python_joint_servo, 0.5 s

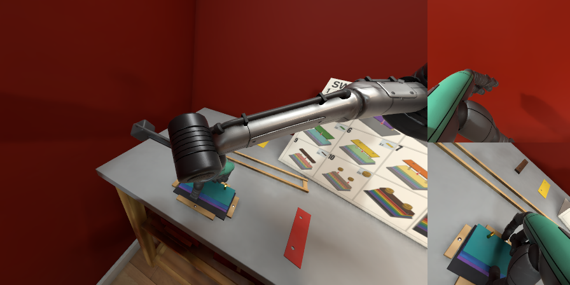R joints 146 37 -113 131 80 -95 133, 475 -119 11, 2 4 -100, 73 -69 -1, 28, tips 16 17 107, 16 76 108, 6 45 63, -10 43 56, -22 41 51. L joints 109 124 -15 134 111 -87 109, 340 349 333, 72 -40 -57, -43 -90 9, 96, tips 15 12 123, 21 -106 124, 4 -106 125, -13 -107 122, -28 -104 102. Torso joints 77. Base. Head -20 14. Camera 257 -32 308, 75 -33 -57, -32 -94 13
right.servo_j([2.540, 0.654, -1.969, 2.283, 1.404, -1.662, 2.313])
right.gripper.move(0.028)
right.move_thumb(0.016, 0.017, 0.107)
right.move_index(0.016, 0.076, 0.108)
right.move_middle(0.006, 0.045, 0.063)
right.move_ring(-0.010, 0.043, 0.056)
right.move_little(-0.022, 0.041, 0.051)
left.servo_j([1.895, 2.164, -0.269, 2.335, 1.945, -1.524, 1.902])
left.gripper.move(0.096)
left.move_thumb(0.015, 0.012, 0.123)
left.move_index(0.021, -0.106, 0.124)
left.move_middle(0.004, -0.106, 0.125)
left.move_ring(-0.013, -0.107, 0.122)
left.move_little(-0.028, -0.104, 0.102)
torso.move(0.077)
base.move(0.000, 0.000, 0.000)
head.move(-0.350, 0.250)

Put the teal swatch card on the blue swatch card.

right.servo_j([2.544, 0.655, -1.969, 2.282, 1.408, -1.661, 2.310])
right.gripper.move(0.030)
right.move_thumb(0.016, 0.016, 0.107)
right.move_index(0.016, 0.079, 0.108)
right.move_ring(-0.011, 0.043, 0.056)
right.move_little(-0.021, 0.041, 0.051)
left.servo_j([1.897, 2.165, -0.273, 2.338, 1.944, -1.522, 1.902])
head.move(-0.348, 0.250)
